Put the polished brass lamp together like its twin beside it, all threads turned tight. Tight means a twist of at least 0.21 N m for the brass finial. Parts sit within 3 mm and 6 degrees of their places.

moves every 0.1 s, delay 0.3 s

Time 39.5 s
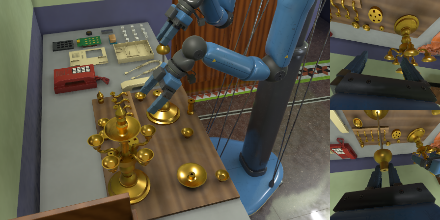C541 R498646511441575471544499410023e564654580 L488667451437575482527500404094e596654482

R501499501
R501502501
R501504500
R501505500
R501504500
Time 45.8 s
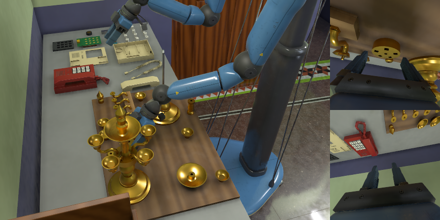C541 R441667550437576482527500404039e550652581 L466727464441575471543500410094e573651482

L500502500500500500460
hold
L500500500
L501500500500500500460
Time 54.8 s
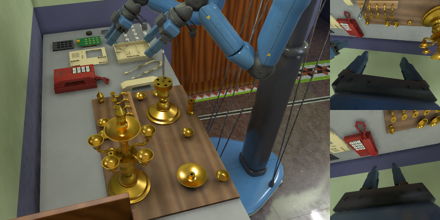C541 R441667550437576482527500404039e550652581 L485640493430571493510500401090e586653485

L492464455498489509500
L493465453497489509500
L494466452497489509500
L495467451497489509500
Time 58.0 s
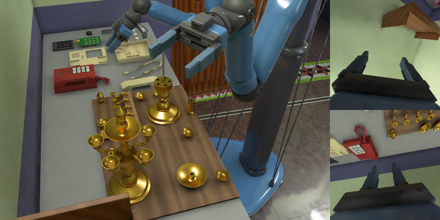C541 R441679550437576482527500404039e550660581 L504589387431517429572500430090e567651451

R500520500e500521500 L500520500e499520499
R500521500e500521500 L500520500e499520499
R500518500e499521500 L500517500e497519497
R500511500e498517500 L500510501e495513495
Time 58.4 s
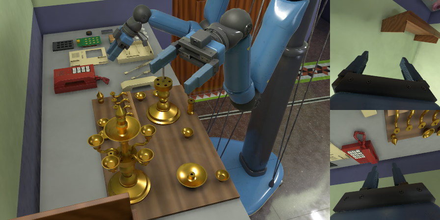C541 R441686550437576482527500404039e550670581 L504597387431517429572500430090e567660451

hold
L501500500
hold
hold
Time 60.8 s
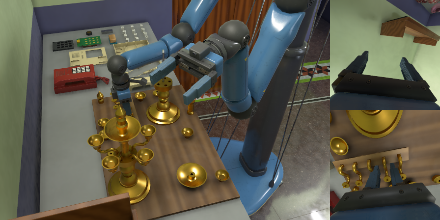C541 R463722502508600502527500404030e521659549 L504604387431517429572500430090e566668450

hold
hold
R499500501
hold
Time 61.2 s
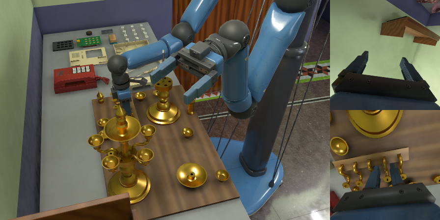C541 R463722502508600502527500404030e521659550 L504604387431517429572500430090e566668450

hold
hold
R500505500 L500500500
R501510500
R501511500
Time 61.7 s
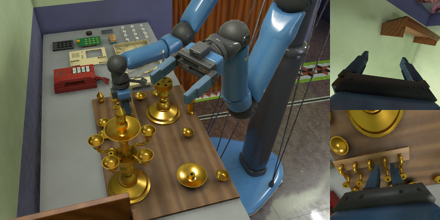C541 R462723502508600502527500404030e521659550 L504604387431517429572500430090e566668450

R500511500500499500470
R500508500
R500504500500500500500
hold
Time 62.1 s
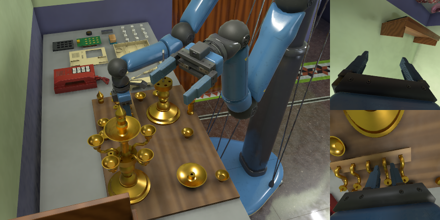C541 R463727502508600502527500404030e521658549 L504604387431517429572500430090e566668450

hold
hold
hold
hold
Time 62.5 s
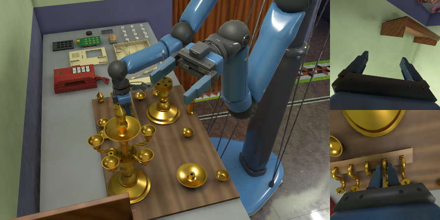C541 R463728502508600502528500404019e520658549 L504604387431517429572500430090e566668450

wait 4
R501499500
hold
hold
R501491500
R500481500
R499473502
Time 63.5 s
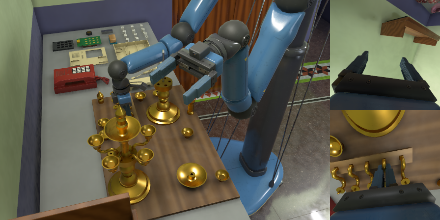C541 R463728502508600502528500404010e520658549 L504604387431517429572500430090e566668450

R497468504
R495472506499499502500
R495476506499497504500
R498472506497492510500
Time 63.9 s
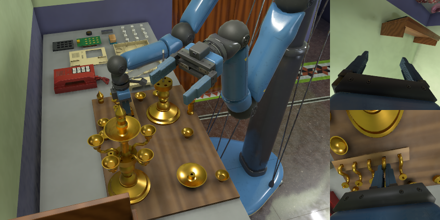C541 R462721502508600502528500404010e521659550 L504604387431517429572500430090e566668450

R501462505494488517500
R506455504491486520500
R509449502490485522500
R511448499488484522500
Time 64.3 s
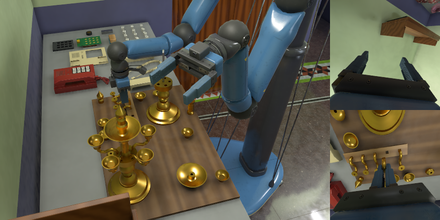C541 R460709504500600499533500406010e524662553 L504604387431517429572500430090e566668450

R513448494487484520500
R515450488488486517500
R517452483489488515500
R518456478490490512500
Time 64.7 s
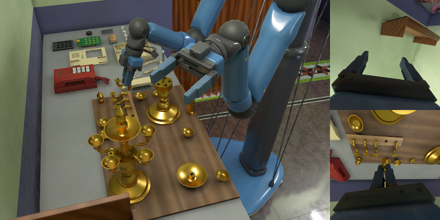C541 R463690505474595484551500414010e536671561 L504604387431517429572500430090e566668450

R518462476492492508500
R515473480495495505500
R510483485497498503500
R505492492
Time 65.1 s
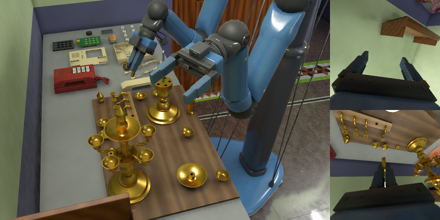C541 R470669500457581461567500426010e541673562 L504604387431517429572500430090e566668450

hold
hold
hold
B497500494
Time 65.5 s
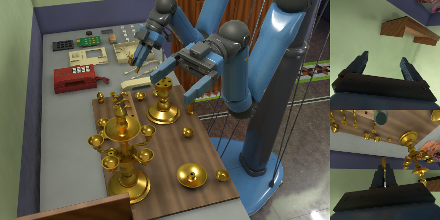C541 R476658492454576453571500430010e541672559 L504604387431517429572500430090e566668450

B493501482
B488503469
B483504458
B479505449
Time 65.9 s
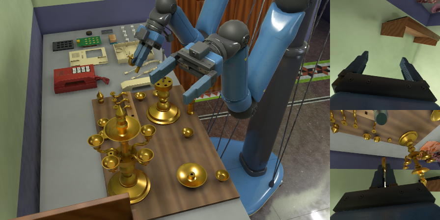C541 R476658492454575453571500430010e542672559 L504604387431517430572500430090e565668450

B476506440
B474507433
B472507428
B470507425
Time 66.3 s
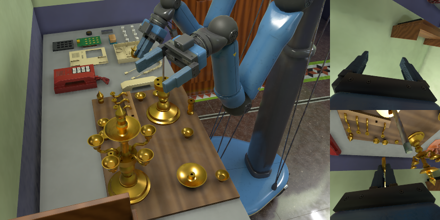C541 R478659508449576459562500422010e552672567 L493605400423517439562500422090e562668455

B470508424
B471508425
B472508428
B474506434
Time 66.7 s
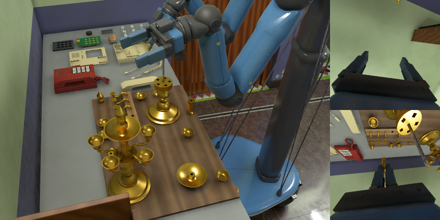C541 R487659536441576471544500410010e571672577 L478605427411517457544500410090e557668466

B477506442
B481505450
B485504460
B490502473
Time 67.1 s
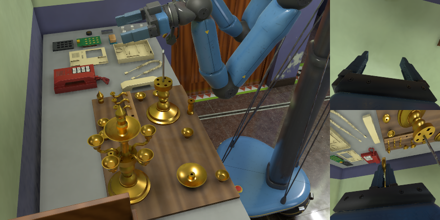C541 R500658558437575483525500403010e593672582 L471604453405517475526500403090e555668477

B494501485
hold
hold
hold
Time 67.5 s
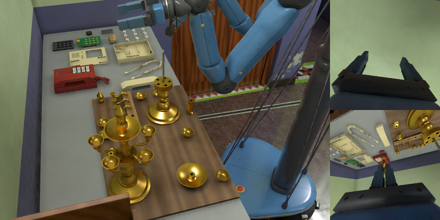C541 R513658573435575493511500401010e605672583 L468604473402517489511500401090e555668483

hold
hold
hold
R496500495500505498500
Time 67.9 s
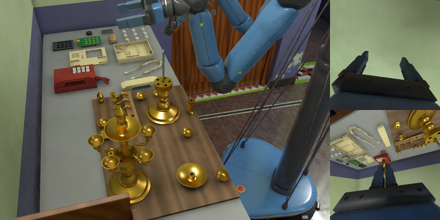C541 R513658573435576494510500400010e606672583 L467604475402517490510500401090e555668484

R490502490500511496500
R482504482500518494500
R477506475499523491500
R476507469498527490500
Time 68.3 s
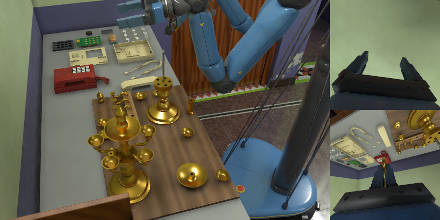C541 R513659573436576495507500400010e605672582 L468604475402517490510500401090e555668484

R478508466497529490500
R481510464496529490500
R485511462495529491500
R491513463494528492500
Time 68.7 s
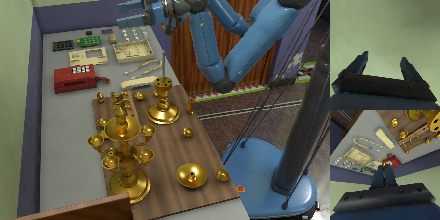C541 R503661563447584514474500403010e593664572 L467604475402517490510500401090e555668484

R497514466492528493500
R502514470491529493500
R505513474490529494500
R507512478490529495500
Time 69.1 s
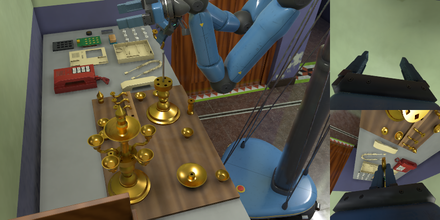C541 R497666546469591527435501424010e580649559 L467604475402517490510500401090e555668484

R508511481489529496500
R509511482489530497500
R509511483489530498500
R508511484489528500500
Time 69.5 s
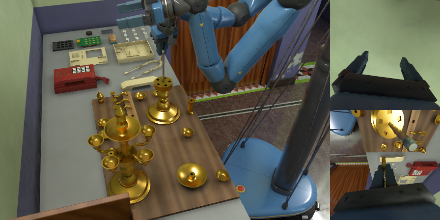C541 R498673534490597523409500459010e574638554 L467604475402517490510500401090e555668484

R507512486490525501500
R505513489493519500500
R503511493495512500500
R501506496497506501500
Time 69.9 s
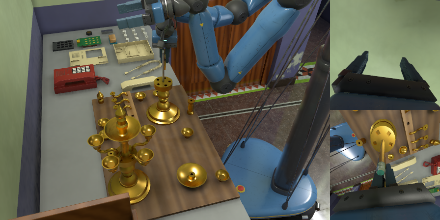C541 R502678527500600508400500502010e573637554 L467604475402517490510500401090e555668484

R501502499
hold
hold
hold
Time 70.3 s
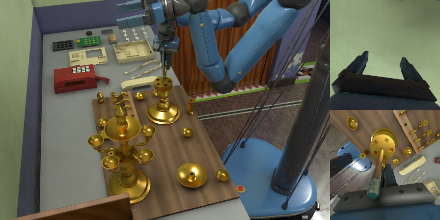C541 R503682523500600500402500522010e575640555 L467604475402517490510500401090e555668484

R500502500500499499500
R499504500
R499505500
R500505499
R501505500
